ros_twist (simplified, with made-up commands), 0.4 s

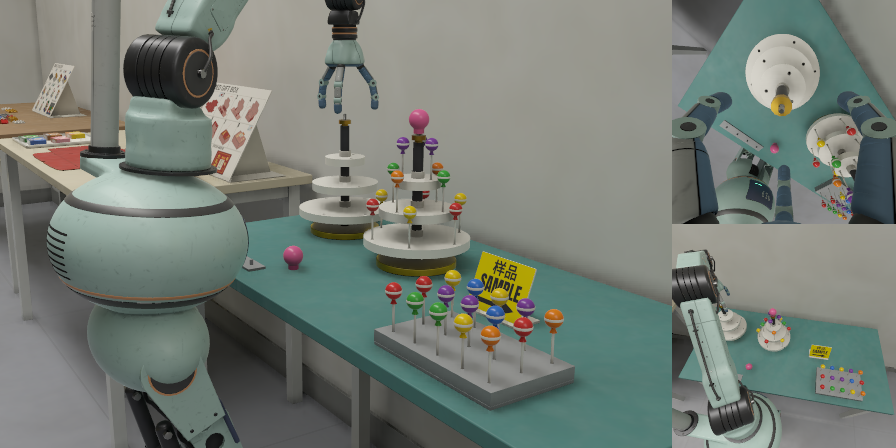R 520 283 313, 0 -1 -100, 26 -97 1, 130, tips 0 -72 147, 64 37 147, -63 37 147. Base. Camera -503 -1315 499, 51 82 -24, 85 -53 0

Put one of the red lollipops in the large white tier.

twist: {linear: {x: -0.136, y: -0.191, z: -0.006}, angular: {x: -0.02, y: 0.01, z: -0.24}}
gripper: {position: 0.103}
thumb: {thumb_x: 0.000, thumb_y: 0.012, thumb_z: 0.001}
index: {index_x: -0.027, index_y: -0.015, index_z: 0.001}
middle: {middle_x: 0.028, middle_y: -0.015, middle_z: 0.001}
cmd_vel: {linear: {x: 0.000, y: 0.000}, angular: {z: 0.000}}
